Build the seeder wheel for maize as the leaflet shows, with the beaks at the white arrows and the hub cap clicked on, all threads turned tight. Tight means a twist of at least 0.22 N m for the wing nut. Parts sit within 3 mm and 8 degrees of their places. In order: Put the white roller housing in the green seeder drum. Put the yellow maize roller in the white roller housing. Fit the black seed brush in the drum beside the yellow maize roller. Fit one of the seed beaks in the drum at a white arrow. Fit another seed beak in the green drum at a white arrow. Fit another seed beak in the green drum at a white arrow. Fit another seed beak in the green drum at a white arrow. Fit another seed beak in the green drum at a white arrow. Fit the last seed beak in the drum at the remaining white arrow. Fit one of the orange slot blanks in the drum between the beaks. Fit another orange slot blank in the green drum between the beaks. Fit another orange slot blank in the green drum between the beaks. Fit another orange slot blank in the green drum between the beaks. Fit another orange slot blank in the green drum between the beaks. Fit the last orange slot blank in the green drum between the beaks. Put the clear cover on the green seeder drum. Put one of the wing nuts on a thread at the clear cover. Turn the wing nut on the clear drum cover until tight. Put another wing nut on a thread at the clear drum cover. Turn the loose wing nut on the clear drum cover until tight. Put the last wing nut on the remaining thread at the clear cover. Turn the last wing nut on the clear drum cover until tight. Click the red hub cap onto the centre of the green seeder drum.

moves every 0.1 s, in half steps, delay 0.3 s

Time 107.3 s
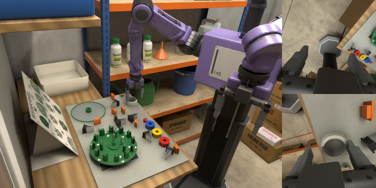C530 R501677531500600500417500445081e505543503 L570589367500600500421500561094e638517413

hold
hold
hold
hold
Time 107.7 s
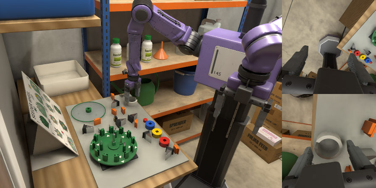C530 R499678531501600500435501424081e505544503 L570589367500600500421500561094e639517413

R498498502
R497498507
R496500509500500502500
R498500511
R498504509
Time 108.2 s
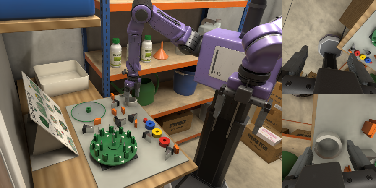C530 R499678531500600500435501424081e505544503 L570589367500600500421500561094e639517413

R499508504
R500518502
R500526500
R500532500
